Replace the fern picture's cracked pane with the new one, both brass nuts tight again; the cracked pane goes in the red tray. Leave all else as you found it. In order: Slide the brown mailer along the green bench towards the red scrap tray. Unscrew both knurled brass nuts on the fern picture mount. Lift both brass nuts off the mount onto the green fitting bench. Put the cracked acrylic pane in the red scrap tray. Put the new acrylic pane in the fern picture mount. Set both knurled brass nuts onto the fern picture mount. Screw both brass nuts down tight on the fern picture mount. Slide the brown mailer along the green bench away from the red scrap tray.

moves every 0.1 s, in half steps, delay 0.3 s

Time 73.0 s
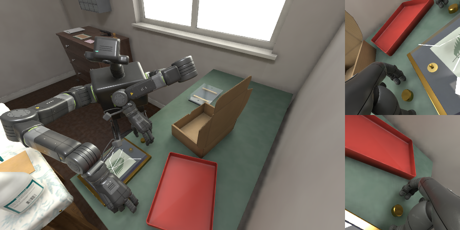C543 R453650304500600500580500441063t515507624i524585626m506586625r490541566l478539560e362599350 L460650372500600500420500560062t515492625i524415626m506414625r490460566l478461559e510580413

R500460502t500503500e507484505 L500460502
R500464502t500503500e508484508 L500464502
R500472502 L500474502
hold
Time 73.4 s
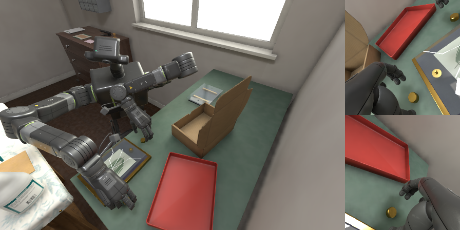C543 R453642304500600501580501441065t515505624i524585626m506586625r490541566l478539560e362597351 L459642372500600500420500560062t515492625i524415626m506414625r490460566l478461559e510577416

hold
R500496502
hold
hold
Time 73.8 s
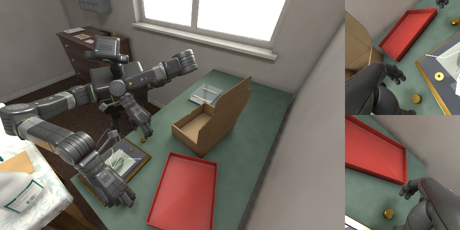C543 R453638304500600501580501441063t515507624i524585626m506586625r490541566l478539560e363594352 L460638372500600500420500560062t515492625i524415626m506414625r490460566l478461559e510575417

hold
Lt500501500i499498500m500501500
Lt499505500i497492501m499515494
Lt499512500i494486500m499530480
Lt500517499i494484499m500535463
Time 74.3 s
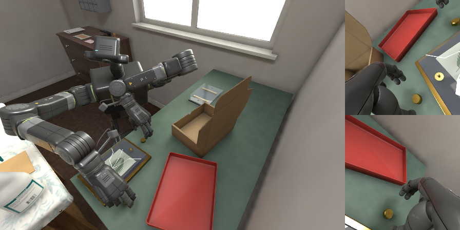C543 R453638304500600500580501441063t515507624i524585626m506586625r490541566l478539560e363594352 L460638372500600500420500560062t515492625i524415626m506414625r490460566l478461559e510575417

Lt500515498i494488497m501525462
Lm501511475
Lt500503499
Lm500501493
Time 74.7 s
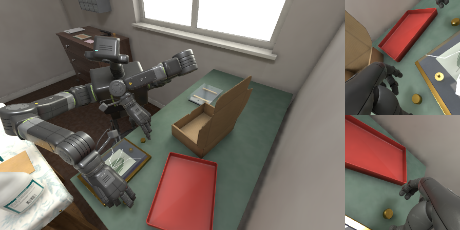C543 R453638304500600500580501441063t515507624i524585626m506586625r490541566l478539560e363594352 L460638372500600500420500560068t515507624i518398625m505450596r490460566l478461559e510575417

hold
hold
hold
hold
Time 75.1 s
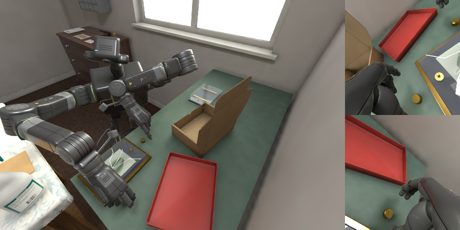C543 R453638304500600500580501441063t515507624i524585626m506586625r490541566l478539560e363594352 L460638372500600500420500560072t515512623i515394623m506456576r490460566l478461559e510575417

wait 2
Rt500498501i499504501m500493498
Rt500492501i496511501m499475487
Rt500485500i494516499m499463469
Rt500484498i494515497m500468456
Rt500489498i495509497m501484465
hold
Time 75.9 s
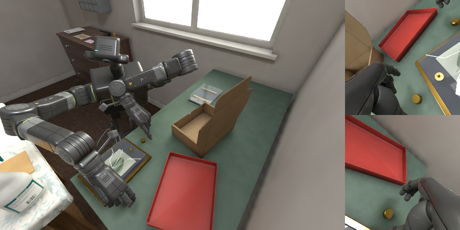C543 R453638304500600500580501441064t515504625i523591627m506575621r490541566l478539560e363594352 L460638372500600500420500560072t515512623i515394623m506457575r490460566l478461559e510575417

Rm500499494
Rm500500498
hold
hold
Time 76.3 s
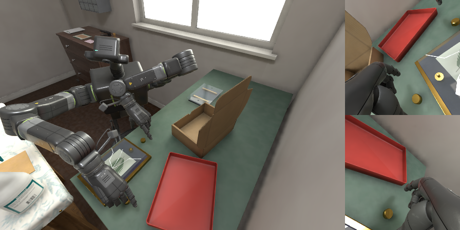C543 R453638304500600500580501441071t515488623i516605624m506544576r490541566l478539560e363594352 L460638372500600500420500560072t515512623i515394623m506457575r490460566l478461559e510575417

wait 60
R485496507t500505501i500487502 L496498501t501490501i500512502
R468496513t500511501i500482502 L489498498t501484501i500518502
R443494519498502500500t500512501i500483501 L482498494t500485501i500516501
R426492525t500513500i500489500 L478496493t500487500i500512500
R409490531500504500500t500512500 L475496489t500493500i500505500
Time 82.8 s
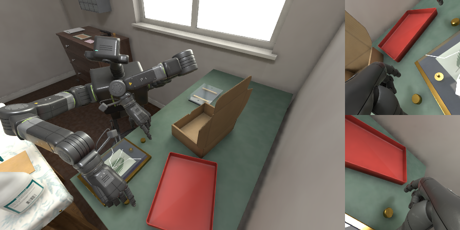C543 R452638304500600500580501440065t515491624i515598625m506544575r490541566l478539560e362594352 L459638372500600500420500560062t515507624i515402625m506457575r490460566l478461559e510575417

R399490535t500506500i500493500m500500499r500500499e404506530 L473498488t500498500i500501500
R395490536t500519499i501480498m500500497r500500497l501500498e402508537 L473500488498500500500t500491500i500509500m500500499r500500499e470498486
R397492533502502500500t500503500i500501500m501500500r500499500l501500500e406516540 L473500490496500501500t500498500i500501500r500501500
R407502531503502495500m500500501r500500501e414528538 L478504493492500502500t500493500i500507500r500500499
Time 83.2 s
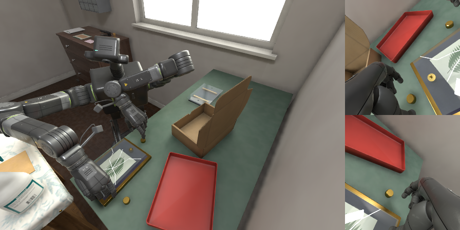C543 R436637309500600500579500439041t515507624i515583625m506544574r490541566l478539560e348594355 L455638370500600500420500559040t515492624i515416625m506457575r490460566l478461559e507575415

R420514526506502492500e424534536 L485508495491500504500t500502500i500496500r500500501
R443520519508500492500e443534527 L491508498489500505500i500497500m500500501r500499500
R464516512506500492500 L496506501491500504500
R483512508 L500504502
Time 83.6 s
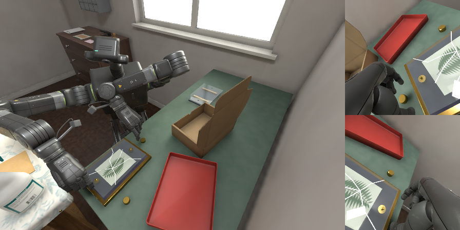C543 R417637315502600500578498438035t515512624i515581625m506544574r490540566l479539559e329597363 L450639367500600497420501559033t515486624i515421625m506456574r490460566l478461559e501575412

hold
Lr500501500
R500496502
hold
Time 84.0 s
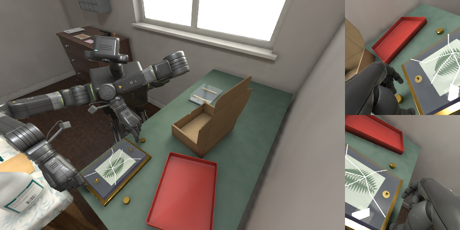C543 R410640317507600504578497438037t515511624i515583625m506544574r490540566l479539560e320603367 L449640367497600493420502559037t515489624i515417625m506457575r490459566l478460559e501575412

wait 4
R501502504 L500502502
R501508506 L500508502
R501516506 L500518502
R503520505 L500522502
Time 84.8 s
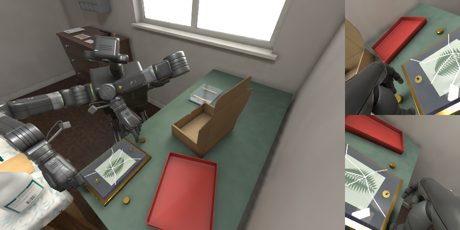C543 R410640317507600504578497438037t515511624i515583625m506544574r490540566l479539560e320603367 L449640367497600493420502559037t515489624i515417625m506457575r490460566l478461559e501575412

R503522503 L503524503
R501520504502502500500 L503520503
R500516502 L503516503
R501510504 L500510502
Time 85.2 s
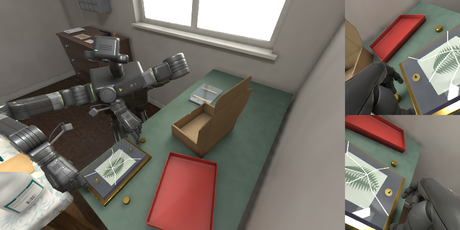C543 R410644317507600504578498438037t515511624i515583625m506544574r490540566l479539560e319604367 L448644367497600493420502559037t515489624i515417625m506457575r490460566l478461559e501576411

R506504507 L497504497
R508500510 L492500494
R511498514 L492498492
R510496516 L492498492
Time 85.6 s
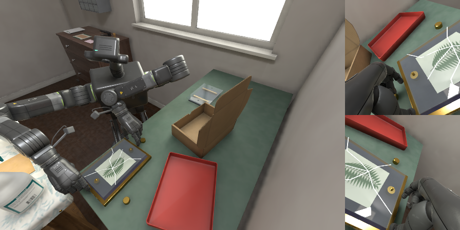C543 R410647317507600505578498437037t515511624i515583625m506544574r490540566l479539560e319605367 L449647367497600493420502559037t515489624i515417625m506457575r490460566l478461559e501578410

R509496514 L492498492
R509496512 L492498492
R508496510
Rt505500500 L495496497t505500500
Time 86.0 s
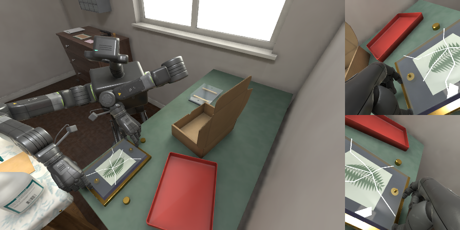C543 R412647319507600505578498437037t513511624i515583625m506544574r490540566l479539560e319605367 L447647365498600493420502559037t513489624i515417625m506457575r490460566l478461559e500579408

R508490508t507499501 L497488497
R506482509500498500500t508499501 L497480497t507501500i503501500
R507472511t509500501i502499501 L498472498t508501501
R507468511t510500501i503499501 L496468499t509501501
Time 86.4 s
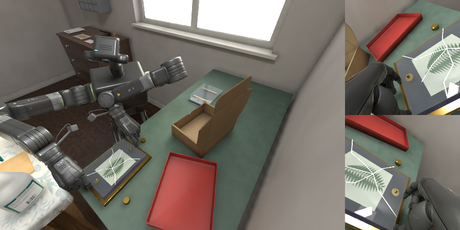C543 R412647320507600505577498437037t510511624i514583625m506544574r490540566l479539560e320605367 L447647364498600493419502559037t511489624i513417625m506457575r490460566l478461559e499579408

R507464511t511500500 L497464497i503501501
R508464508t506503500i502496500e506484501 L497464497t510500501
R508474508t505510499i502489499m500500498r500500498l500500498e504486501 L495474497i504501501e495488507
Rt505517499i503482498m500500497r500500497 Lt511500500
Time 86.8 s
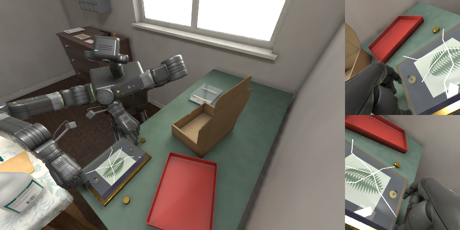C543 R412643320506600504577498437038t511511625i514583626m506544574r490540566l479539560e320604367 L447643364498600493419502559038t511489624i514417625m506457575r490460566l478461559e499577409

Rt505514499i502487499m500500497l500500497 Lt505497500i502504500m500500499
Rt505506500i502494500m500500497r500500497 Lt503489499i501511499m500500497r500499498l501500498
Rt504498500i502499500m500500497r500500497l501500498 Lt504481498i502517498r500500497
R507488511t504495500i502502500m500500497l500500498 L497488497t504488499i501510499m500500497r500500497l501500497
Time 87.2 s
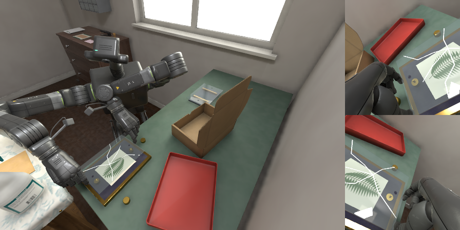C543 R412639319506600504577498437030t510516624i513578625m506544572r490540564l479539558e320602367 L447639364498600493419502559038t513490625i515417626m506457575r490460566l478461559e499575411

R507472511t505495500i502503500m500500497r500501498l500501498 L497472497t504497500i502503500m500500497r500500497
R508452510t505496501m500500499 L495450497t503503500i501498500m500500497r500500497l500500498
R508436510t505496501i502503500m500500501r499501500l500500501 L496434499t504504501i502497501m500500497r500500497l500500498
R508432510t505496501m500500503r499500502 L496430499t504505501i502497500m500500497r500499498l500499498
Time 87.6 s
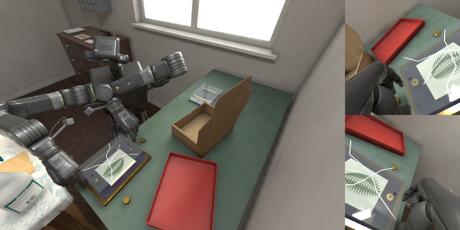C543 R412638319506600505577498437028t510518623i514577625m506544568r491540561l479540555e320602367 L447638364498600493419502559023t512479623i514426625m506457571r490460563l479460557e499575411

R507440511t505496501m500500503l500499502 L498442498t504505501i502497500m500500499l500499500
R507460511i502503501r500500502 L498462498m500500501r500499501l500500501
Rt505496501m500500502r500500502l501500502e503488503 L497480497t504505500i501497500m500500503r500500502l500501502
Lm500500503r500500502
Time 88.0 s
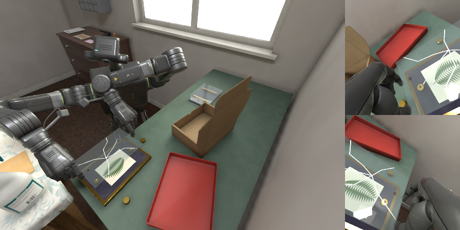C543 R412627320506600505577498437029t510517624i513578625m506544569r490541561l478540556e322599367 L447627364498600493419502559027t511482624i514423625m506456567r490460560l479460554e499572414

Ri502503500 Li501496501m500500503r500500502l501500502
Rm500500501r500500501 Lt504505501r500500502
Rt505495500 B500500501
Lm500500501l500500501 B500500509
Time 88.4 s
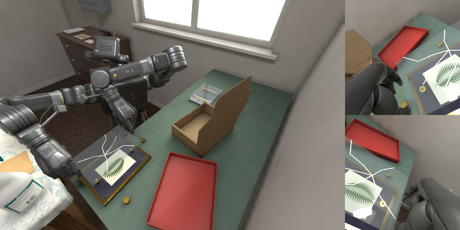C543 R412624320506600505577498437030t510516624i513579625m506543571r490541563l479540558e323597367 L447624364498600493419502559029t511483624i513422625m506457570r490459562l478460556e499571415

Rm500500501 Li502498500r500500501 B500500524
R508496508 Lm500500501 B501499542
B501499556
B501499564
Rl500499501 B501499568
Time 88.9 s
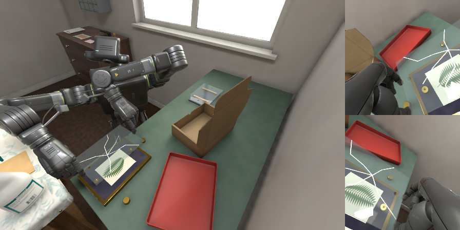C543 R416624320507600505579498439031t510516624i513579625m506543572r490541564l479540558e326596365 L450624365498600493417502556031t510484624i513421625m506457572r490459564l479460558e501571418

B501498568
L496496499498502500500 B500499561
B500499548
B500499533
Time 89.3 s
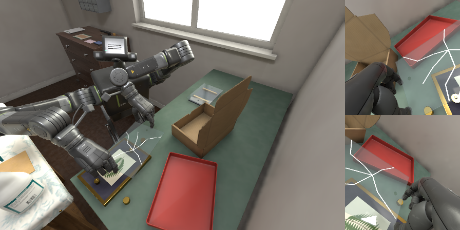C543 R444624322505600506589498454031t510515624i513579625m506543573r490541564l479539558e346596350 L468624373499600493409502541031t510485624i513421625m506457572r490459564l479460558e509571434

B501500517
hold
hold
hold
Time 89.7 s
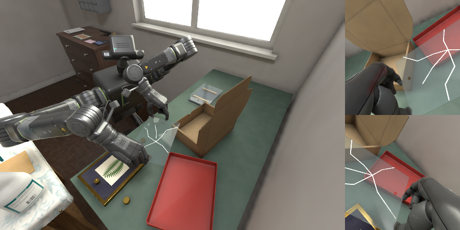C543 R465624328504600506595498468031t510515624i513579625m506543573r490541564l479539559e365596341 L482624382500600493404502527031t510485624i513420625m506457572r490459564l479460558e513571448

hold
hold
hold
R508502500 L502500483
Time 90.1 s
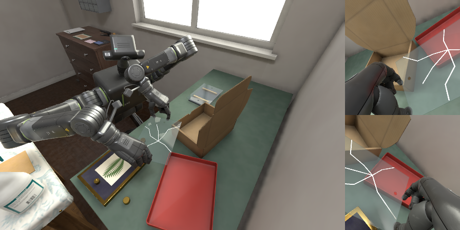C543 R466624328504600507595498469031t510515624i513579625m506543573r490541564l479539559e366596341 L482624382500600493403502526031t510485624i513420625m506457572r490459564l479460558e513571449

R514508489 L508506470
R522514472 L514514454
R528520461 L520520442
R535526447 L525526429
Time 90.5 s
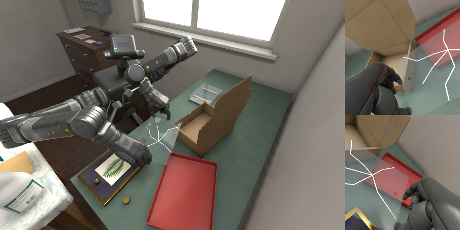C543 R467624327504600506595498469031t510515624i513579625m506543573r490541564l479539559e366596341 L483625381501600493403502526031t510485624i513420625m506457572r490459564l479460558e513571448

R539530436 L529530418
R543532427e557508487 L535532408
R548532424500496498500 L538532403e495570442
R555528424 L544528406496500499500e494580438
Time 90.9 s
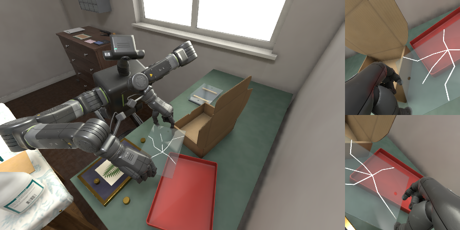C543 R472629317504600507595498468031t510515624i513579625m506543573r490541564l479539559e371598339 L488629370500600493403502526031t510485624i513420625m506457572r490459564l479460558e512575443

R562524429 L550526411e490572447
R564518436 L551520419
R558516448500496500500 L546518430
R542524470 L530524450e487550468
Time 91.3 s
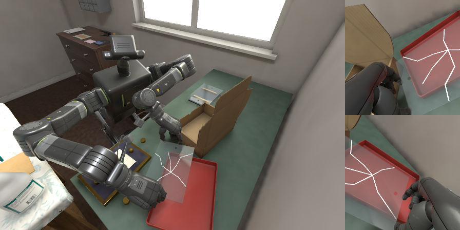C543 R480636299504600507595498469031t510515624i513580625m506543573r490541564l479539559e383600336 L496636353500600493403502525031t510485624i513420625m506457572r490459564l479460558e512587433

R528534490 L516534470
R515538503 L505540485
R510536510 L498536492e503540485
R507532515 L495532497498502500500
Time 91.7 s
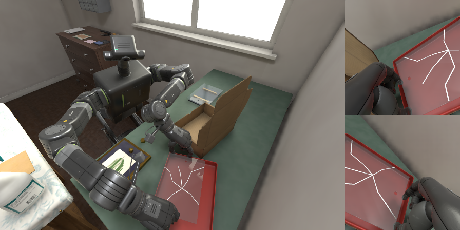C543 R489641288504600507595498470031t510515624i513580625m506543573r490541564l479539559e401604336 L505641342500600493403502525031t510485624i513420625m506457572r490459564l479460558e509595426

R508528517 L495528497
R505520515 L495520497
R505512513 L495512495
R505504511 L496504499
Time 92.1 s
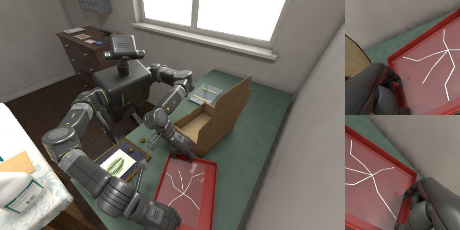C543 R490648287504600507595498470032t510515624i513580625m506543573r490541564l479539559e402608335 L506648341501600493403502525031t510485624i513420625m506457572r490459564l479460558e511603425

R504500509 L497498503
R503498505 L499498506
R502498502 L500498508
R500496498 L500498510
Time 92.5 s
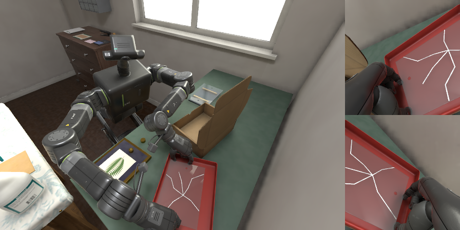C543 R490651287504600507595498470032t510515624i513580625m506543573r490541564l479539559e401609335 L506651341500600493403502525031t510485624i513420625m506457572r490459564l479460558e511604425

R500494498 L500498510
R498494498 L500498508
R498496500
Rt501499500i500502500m500500501r500500502l500500501 L501498504t501503500i500498500m500500502r500500502l500500501
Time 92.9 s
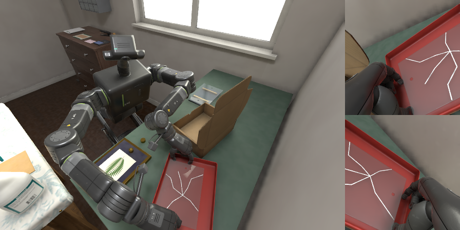C543 R490651286504600507596498471034t513513624i515581625m506543573r490541564l479539559e403610335 L506651342500600492403502525032t513485624i515419625m506457572r490459564l479460558e513604426

Lt501504500
Rm500500501r500499501 Li500499500
R498490502 L500492502t500503500l500501501
R498476502 L498478502
R497460503 L497462503t500501500
R493450504 L495454503t500499500
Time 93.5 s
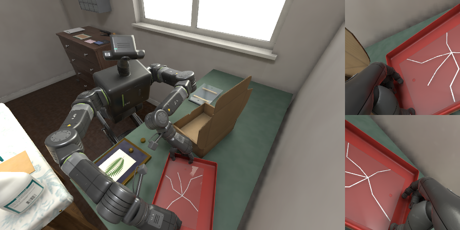C543 R490651286504600507596498471037t515511624i515583625m506543574r490541566l478539560e403610335 L506651343500600492403502526037t515489624i515417626m506457574r490459566l479460559e514604426

R477444507e491472504 L483448508
R456440516 L462442515
R439434528 L445434527
R433432540500502500500 L434432535e475448506
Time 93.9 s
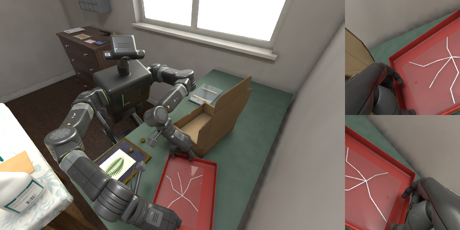C543 R489645285504600507596498471037t515511624i515583625m506543574r490540566l478539560e403608335 L505645343500600492403502526039t515491624i515417626m506457574r490459566l478461560e513602426

R450438560500506500500 L454440551500504500500
R477456589500510500500 L490452576500510500500e534448550
R507476611500514500500 L532472595500514502500e569456579
R525488619500516500500e470474513 L558486604500518502500e582458598
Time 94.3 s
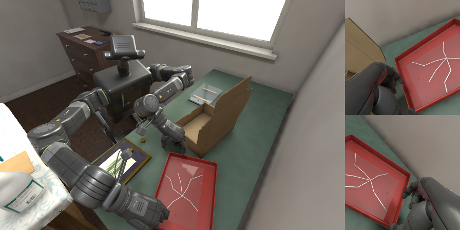C543 R479634289505600507595498470037t515511624i515583625m506543574r490540566l478539560e391602336 L496634346500600492403502526038t515490624i515417626m506457574r490459566l478461560e509595427

R531492620500516500500e489468513 L566494602500518502500e584482602
R532494622502518500500e501464514 L566496602500518500500e583498604
R532496622502518500500e513464513 L564498602502518500500e577510606
R533496620502518500500e524460517 L566498602502518500500e570514611
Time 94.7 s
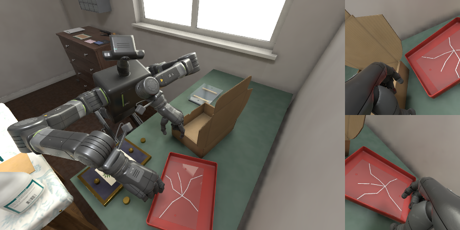C543 R478628308505600506593497462037t515511624i515583625m506543574r490540566l478539560e380597338 L499628362500600491406503533038t515490624i515417626m506457574r490459566l478461560e520585441

R535494621500518500500 L568496602502518502500
R534496622500518502500 L568498602500518502500
R534496624500518502500 L568498602500518500500
R534498622502518500500e561448533 L566500602500518500500
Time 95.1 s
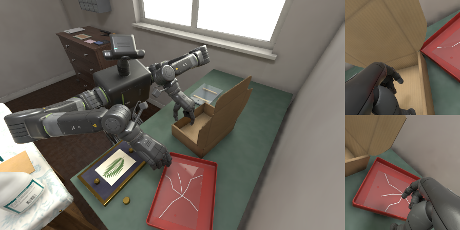C543 R483627328506600506588497453037t515511624i515583625m506543574r490540566l478539560e381589341 L510627379499600491410503543038t515490624i515417626m506457574r490459566l478461560e535586462

R534500622502518500500e566444540 L566498602500518500500
R533500620500518500500e572446545 L566500602500518500500
R533502620500518500500e583462543 L566500600500518500500
R531502620500516500500e589476541 L564504600502518500500
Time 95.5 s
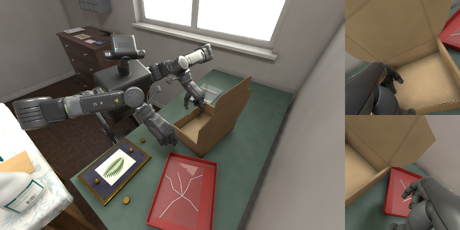C543 R491627354506600505581498441037t515511624i515583625m506543574r490540566l478539560e390580346 L524627401498600491417503555038t515490624i515417626m506457574r490459566l478461560e544593487

R531504620502518500500e592474553 L563504599502518500500
R531502618502518500500e591472566 L565502598500518500500
R531502618500518500500e598488562 L566502600500518500500
R531502618500516500500e606512554 L563502599500518500500
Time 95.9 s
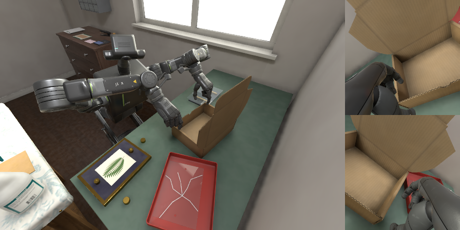C543 R497628377507600504573497432037t515511624i515583625m506543574r490540566l478539560e406571355 L537628421497600492424503565038t515490624i515417626m506457574r490459566l478461560e545603513

R530502614502516500500e600514562 L560502593500516500500
R527504603502516500500e584506571 L554502584500516500500
R521502583500514500500e572512564 L544500570502512500500
R514500562500510500500e553516543 L532498550502510500500
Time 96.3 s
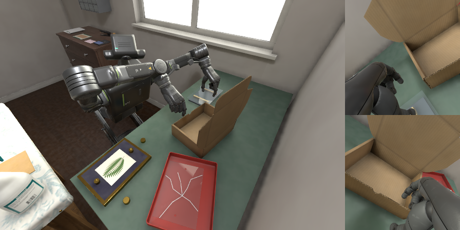C543 R504628401507600503565497424037t515511624i515583625m506543574r490540566l478539560e424568367 L550629440496600492433503574038t515490624i515417626m506457574r490459566l478461560e538614534

R508500537 L517498531
L507498513
R499496504 L498496502500500498500
R496498501
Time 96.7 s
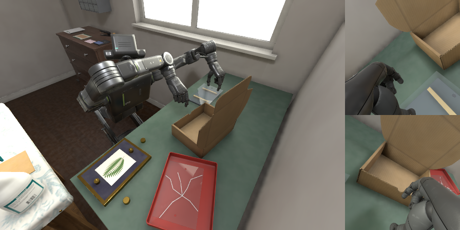C543 R509629418507600502557498418037t515511624i515583625m506543574r490540566l478539560e438571378 L559630455494600493439502580038t515490624i515417626m506457574r490459566l478461560e532621543

hold
L498498500
hold
R496498499
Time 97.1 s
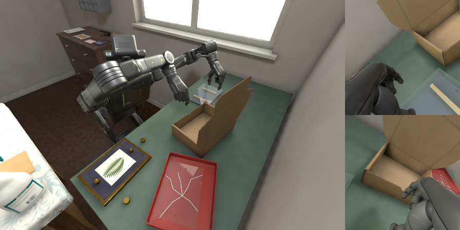C543 R509629420507600502557498418037t515511624i515583625m506543574r490540566l478539560e440571380 L560630456495600493440503580038t515490624i515417626m506457574r490459566l478461560e531622544

R495498497 L496498499
hold
hold
hold
B500500501
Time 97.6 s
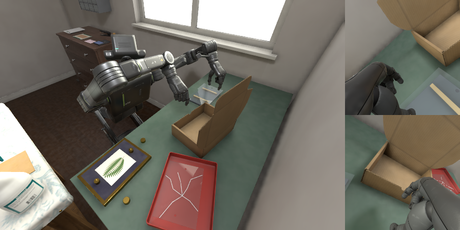C543 R509629420507600502557498418037t515511624i515583625m506543574r490540566l478539560e440571379 L560630456495600493440503580038t515490624i515417626m506457574r490459566l478461560e531622545

B500500510
B500500527
B500500545
B500500557
B499499561
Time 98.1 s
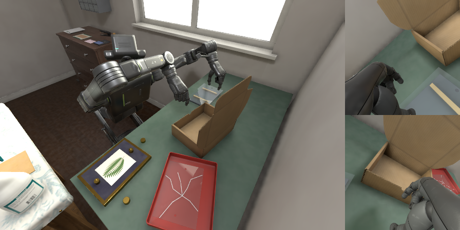C543 R510629420507600503558498418037t515511624i515583625m506543574r490540566l478539560e440571380 L560630457495600493439503579038t515490624i515417626m506457574r490459566l478461560e531622546

B499499558
B500500548
L497496497 B500500532
R500500498 B500500514
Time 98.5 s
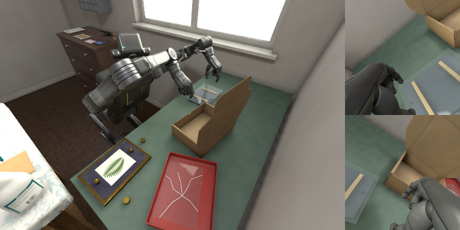C543 R516629436507600504569498428037t515511624i515583625m506543574r490540566l478539560e454571385 L561630480496600492428503569038t515490624i515417626m506457574r490459566l478461560e517622563

hold
hold
hold
hold
